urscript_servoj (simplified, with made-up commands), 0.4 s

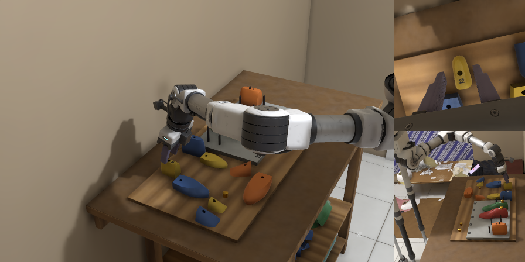R joints -50 102 105 92 89 61 -40, 859 52 84, 31 -2 -95, -6 -100 0, 42. Torso joints 631. Base. Camera 199 1065 928, 41 -74 -54, -89 -46 -4
servoj([-0.8692, 1.7862, 1.8259, 1.5979, 1.5607, 1.0623, -0.6904])
rq_move(157)
set_torso([0.631])
set_base([0.000, 0.000, 0.0000])

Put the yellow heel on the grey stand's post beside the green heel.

servoj([-0.8662, 1.7751, 1.8378, 1.5952, 1.5746, 1.0522, -0.6950])
